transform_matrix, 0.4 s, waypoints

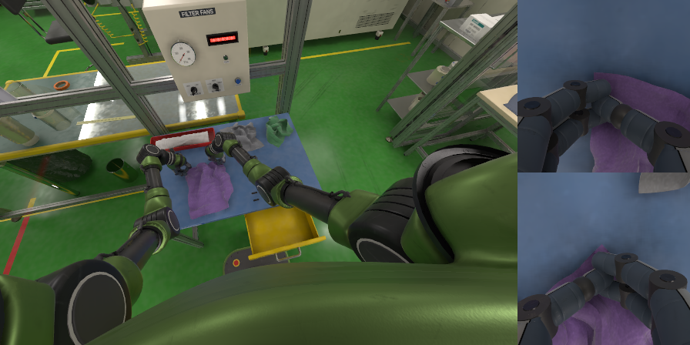R 650 83 815, 11 0 -99, -25 -97 -3, 0, tips 0 -1 142, 12 -1 145, -12 1 143. L 627 268 816, 5 0 -100, 17 -98 1, 0, tips 0 -1 142, 12 -3 144, -12 0 145. Base. Camera 96 -14 1664, 45 -11 -88, -23 -97 0
right matrix: 0.961 -0.252 0.109 0.650 -0.254 -0.967 -0.001 0.083 0.106 -0.026 -0.994 0.815; gripper: 0.000; thumb: 0.000 -0.001 0.142; index: 0.012 -0.001 0.145; middle: -0.012 0.001 0.143
left matrix: 0.983 0.174 0.052 0.627 0.175 -0.985 -0.002 0.268 0.051 0.011 -0.999 0.816; gripper: 0.000; thumb: 0.000 -0.001 0.142; index: 0.012 -0.003 0.144; middle: -0.012 0.000 0.145
base: 0.000 0.000 0.000

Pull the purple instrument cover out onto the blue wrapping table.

right matrix: 0.963 -0.244 0.119 0.650 -0.245 -0.969 -0.003 0.072 0.116 -0.026 -0.993 0.813; thumb: 0.000 0.017 0.130; index: 0.012 -0.018 0.135; middle: -0.012 -0.012 0.136
left matrix: 0.983 0.173 0.067 0.627 0.174 -0.985 -0.005 0.268 0.065 0.017 -0.998 0.814; thumb: 0.000 -0.019 0.130; index: 0.012 0.012 0.136; middle: -0.012 0.016 0.136
base: 0.000 0.001 0.000
